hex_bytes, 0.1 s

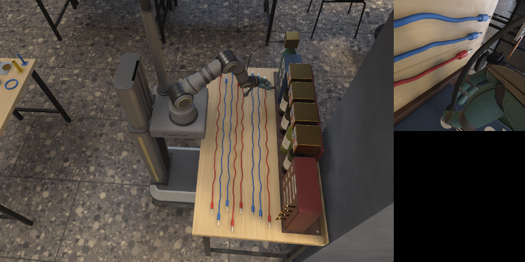R 352 1406 1158, 85 48 -21, 9 27 96, 21, tips 13 22 105, 18 56 106, 4 56 105. Base. Camera 1476, -5 85 52, 100 5 0

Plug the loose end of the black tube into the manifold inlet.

8047FD803800800800DF180080D8008007EE8008007F0800800800800
